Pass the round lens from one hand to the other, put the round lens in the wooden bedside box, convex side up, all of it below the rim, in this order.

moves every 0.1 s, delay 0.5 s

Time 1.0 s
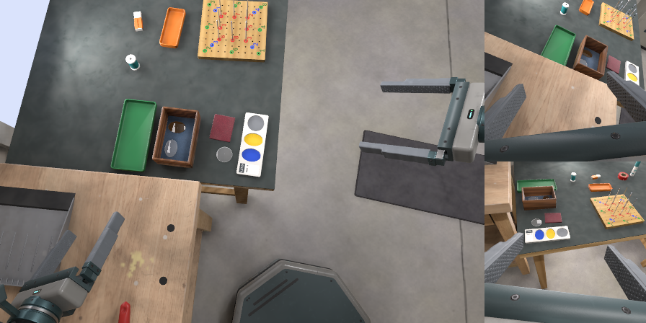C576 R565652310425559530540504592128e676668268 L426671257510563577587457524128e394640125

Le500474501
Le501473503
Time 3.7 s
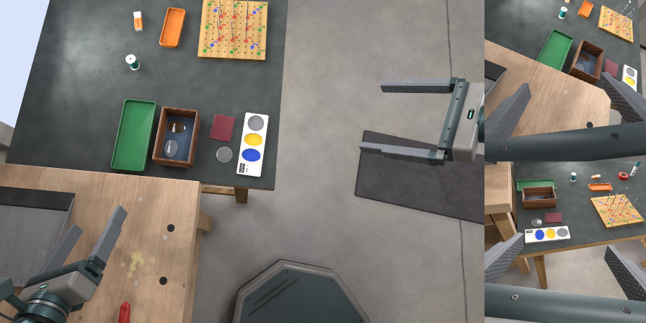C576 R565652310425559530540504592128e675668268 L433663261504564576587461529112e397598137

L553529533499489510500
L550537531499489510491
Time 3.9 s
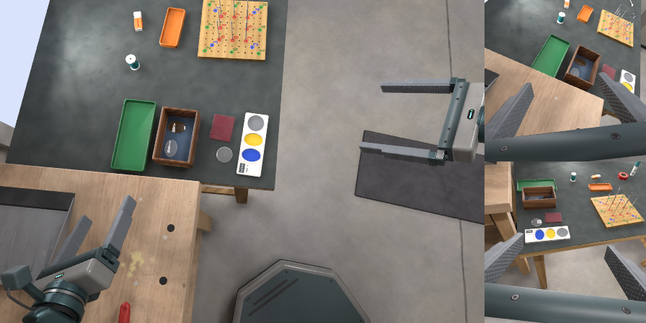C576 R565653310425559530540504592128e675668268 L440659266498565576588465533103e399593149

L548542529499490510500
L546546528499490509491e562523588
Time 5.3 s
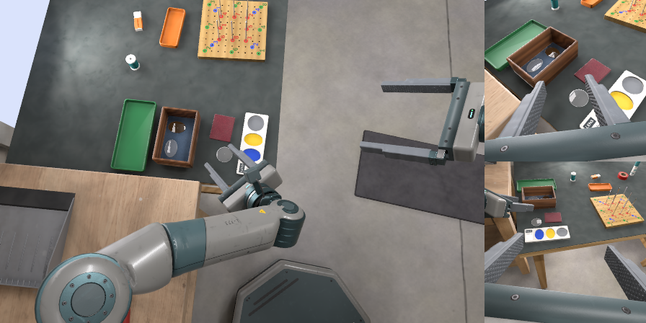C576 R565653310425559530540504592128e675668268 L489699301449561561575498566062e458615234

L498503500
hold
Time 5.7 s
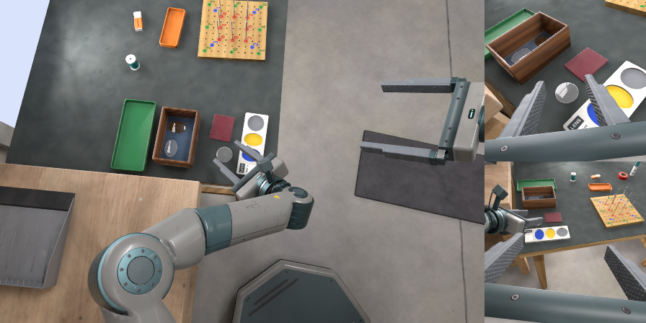C576 R565653310425559530540504592128e675668268 L490711306445560559573500568062e461626237

hold
hold
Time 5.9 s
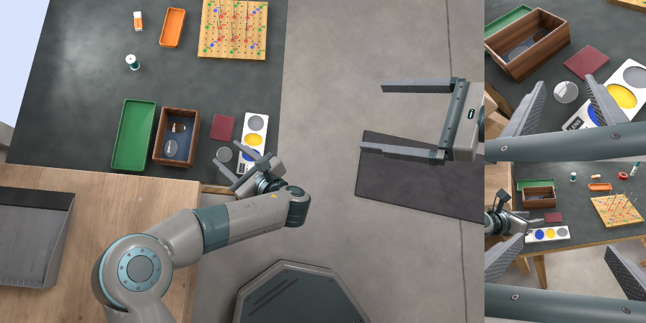C576 R565653310425559530540504592128e675668268 L489712307446560559573500568062e460628236

hold
L499498498
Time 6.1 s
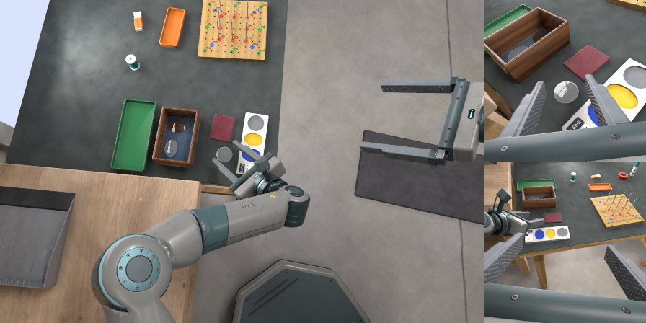C576 R565653310425559530540504592128e675668268 L489713307446560559574500568062e460628236

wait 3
L498504501500500501491
L495509503
L494513505
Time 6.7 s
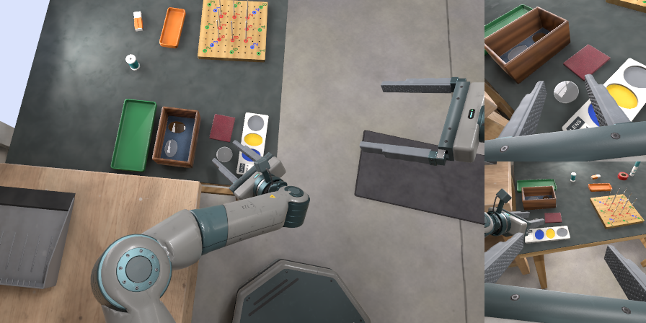C576 R565653310425559530540504592128e675668268 L489713307446560559574500568062e460628236

L493513505
L495511503
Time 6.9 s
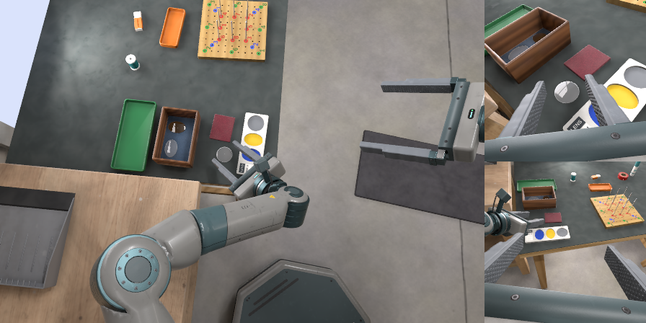C576 R565653310425559530540504592128e675668268 L489712307446560559574500568062e460628236

L497509501
L498506500
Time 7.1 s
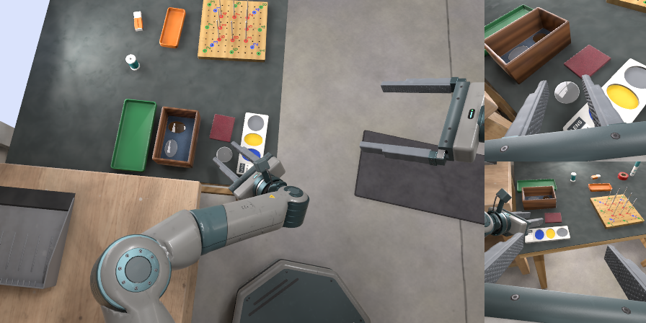C576 R565653310425559530540504592128e675668268 L489714307445559559574500568053e460629236

hold
hold
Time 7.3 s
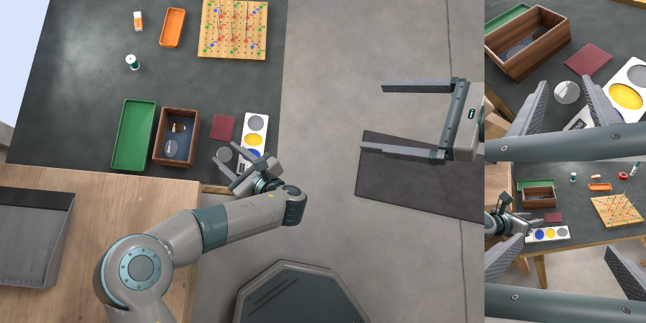C576 R565653310425559530540504592128e675668268 L488716308445559559574501568053e460630236

hold
hold
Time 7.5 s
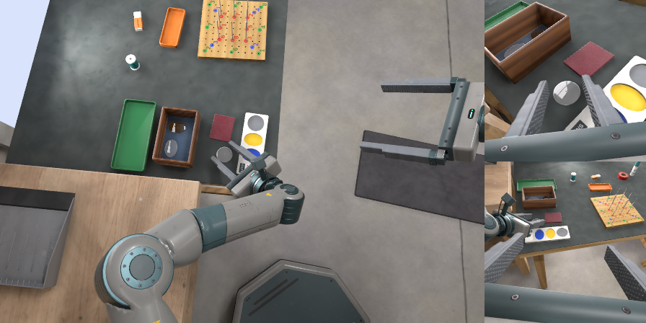C576 R565653310425559530540504592128e675668268 L487718309445559559574500568053e460632236

L500500499500500500497
L500499499499500500493
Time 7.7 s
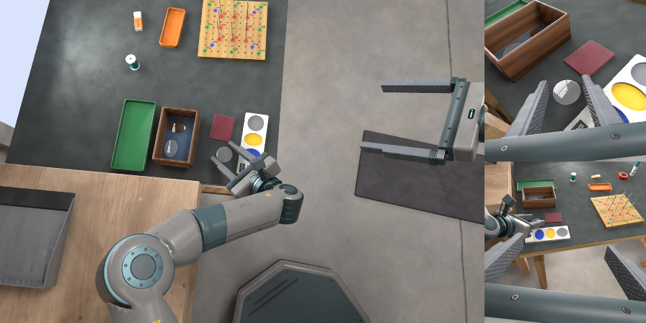C576 R565652310425559530540504592128e675668268 L487718309445559559574500568053e460632236

hold
L500499498500500500493
L500499498500500500500
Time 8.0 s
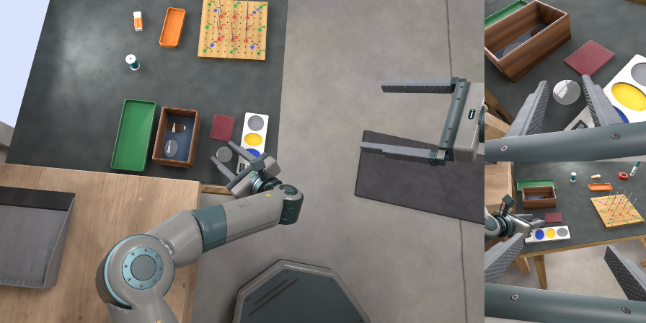C576 R565653310425559530540504592128e675668268 L487718309445559559574500568053e460632236

hold
hold
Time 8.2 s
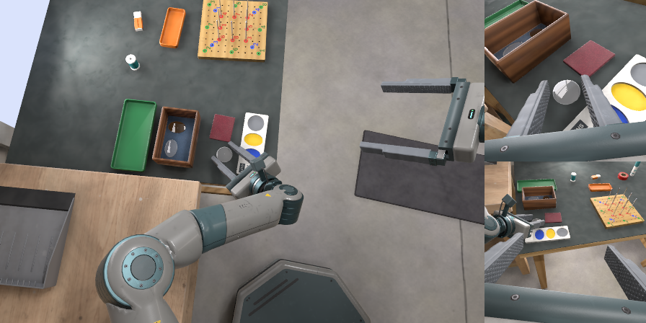C576 R565653310425559530540504592128e675668268 L487718309445559560574500568046e460632236

R494500498 L498489499499503502500
R486502497499499500497 L497478498497506504500
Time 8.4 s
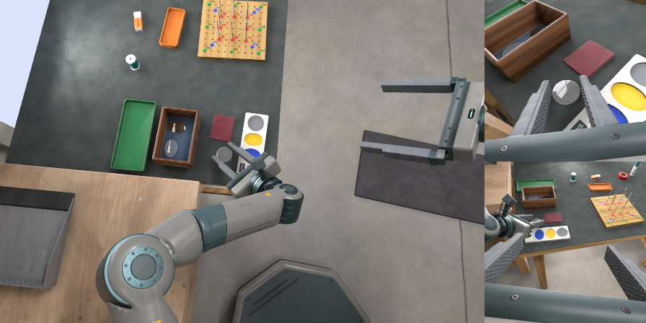C576 R565653310425559530540504592128e675668268 L487718309445559559574500568043e460632236

R477504496498498499500 L494467498496510507500
R470505496497497499493 L493464497494514509500
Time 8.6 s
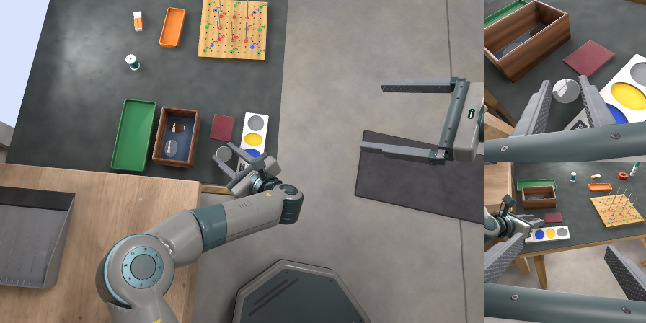C576 R565653310425559530540504592128e675668268 L487718309445559559574500568043e460632236

R466506495497497499500 L491467496493515511500
R464506495497497499500 L491473496493516511500
R463507495497498499493e484479526 L491478496493516511500
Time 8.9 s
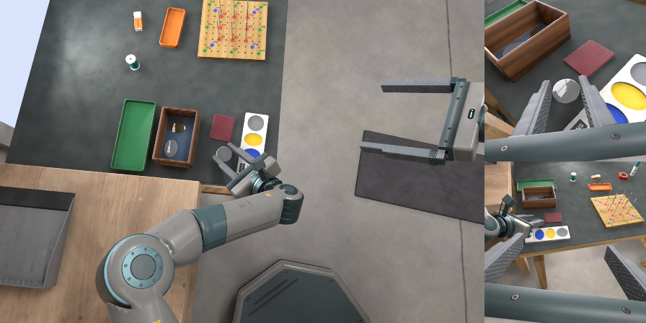C576 R564653310425559530540504592128e675667269 L487717309446559560575501567043e459630236

R462507495496498499500e469500531 L492482496493516511500
R461507495496497499492 L491484496493515511500
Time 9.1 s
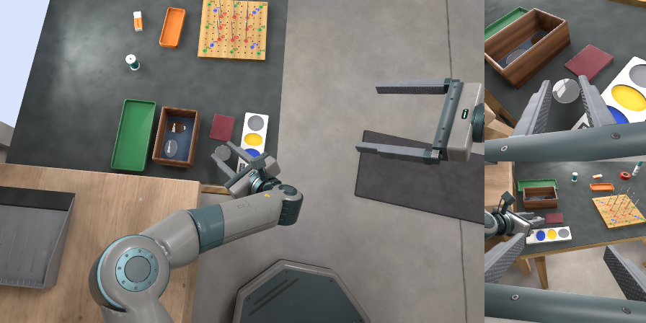C576 R561654309425560528539505592118e675662271 L486712309447558561578506562043e458624235

R457508495496496499500 L490486495493516511500
R453508494496496498493 L490485495492518512500
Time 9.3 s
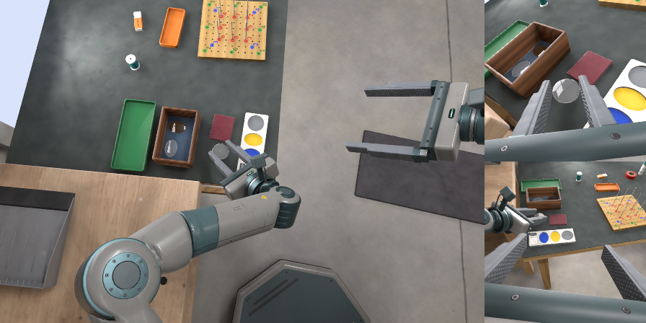C576 R555655309425561526537507593118e675657274 L485707308449558563582513555043e456619234

R449509493496496498500 L489483495492520513500e492467488
R447509492496496498493 L489483494491520514500e487470486
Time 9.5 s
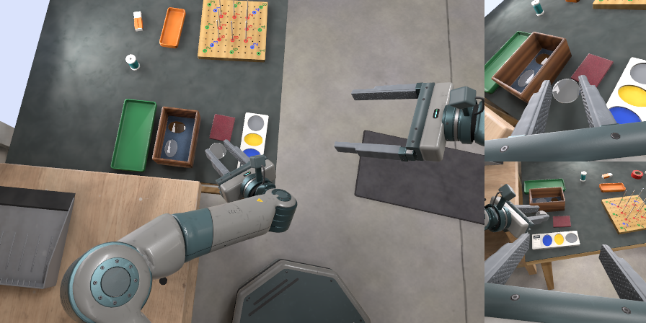C576 R550656308425562524536508593111e672654279 L484704308451557566586520547043e454614233

R447509492495496498500 L489483494491520514500e484476485
R448509493495496498492 L489483494491520514500e476485482
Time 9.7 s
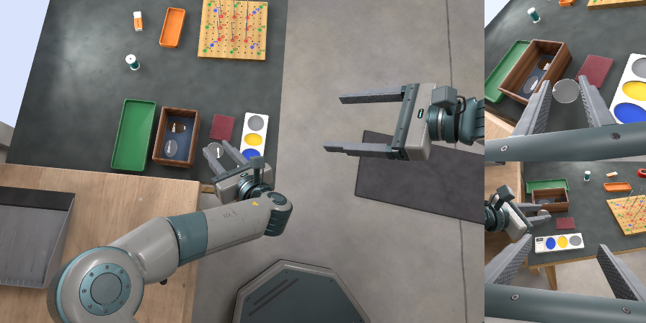C576 R544657308425563521535510593103e664658284 L482702307453557567588527539043e453610231

R448509493495496498500 L489483494491521514500e477485481
R448509493495496499493 L489483494491521514500e475485479
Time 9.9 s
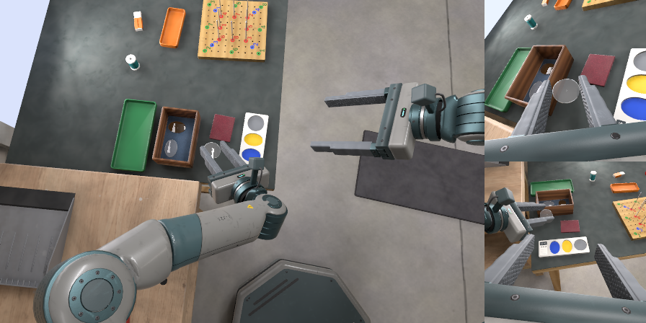C576 R537659307426564518533512594096e655662289 L481699307456557569590534529043e451606230

R448509493496496499500 L489484493492520514500e480482480
R448510494496496498493 L489484494492519513500e480484480
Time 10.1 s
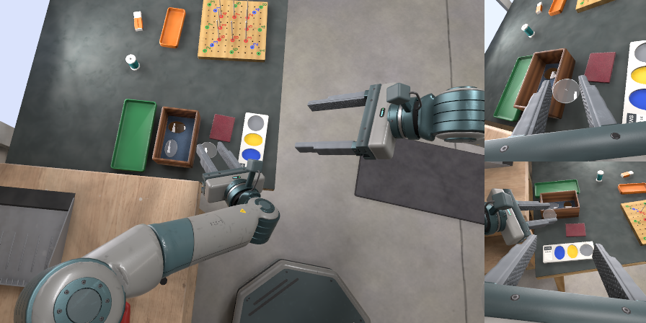C576 R528661306426566515531514594089e645666294 L479697306459557571589542517043e449601227

R448511494496496498500 L491486494493518512500e480489481
R449512494496497498493 L492487495493516510500e477495481
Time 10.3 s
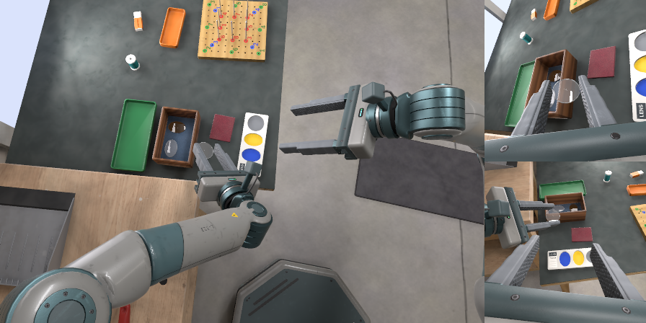C576 R520662305426567511529516594081e635668297 L477694305463558573587549506043e446599224

R451516494496497499500 L493489495495513508500e481497484
R453519495 L495491496496510507500e487496488
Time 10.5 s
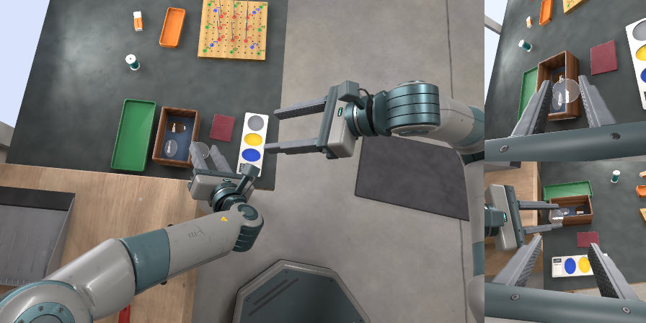C576 R512664304427568507527519594074e626670299 L476692305467559574583555493043e442596221

R457523496498499500500 L496494497498507505500e494496493
R461526496499499500500 L498496498e498497497
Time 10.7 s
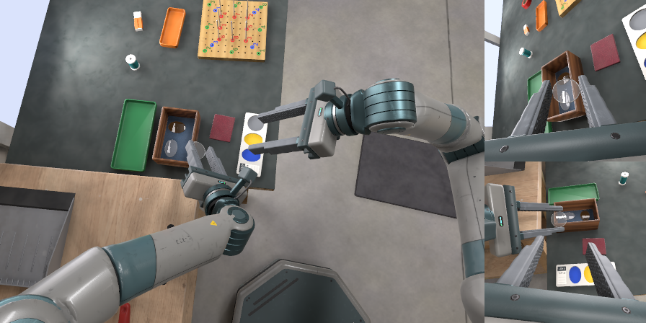C576 R504666303427569504525521595067e618672301 L474690304470560574578561483043e439593218

R466526497 Le499499499
R470526498500500500497
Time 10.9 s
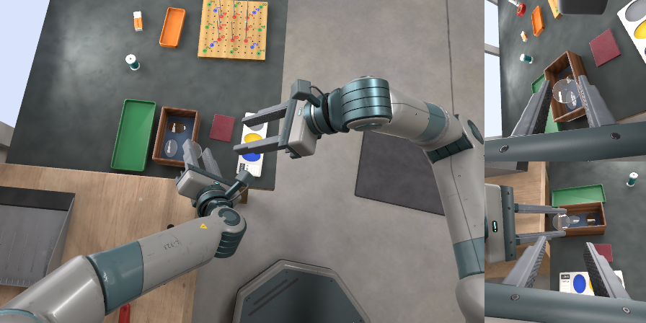C576 R496668303428570501524523594060e610673301 L473688303473561575572564474043e436592215

R474524498500500500497
R477521498
